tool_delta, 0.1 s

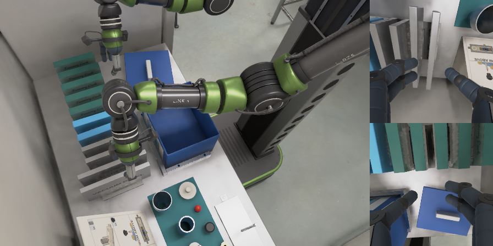R -174 775 595, -16 98 -7, -43 0 90, 42, tips 0 -30 146, 12 29 147, -12 29 147. L -102 774 255, -16 99 -7, 42 0 -91, 41, tips 0 30 145, 12 -29 147, -12 -29 147. Base. Camera 1823, 8 89 45, 100 -9 0

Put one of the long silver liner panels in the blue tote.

R500500500500500500501t500500500i500501500m500501500 L494501511499501500490t500490500i500505500m500505500 B500500500
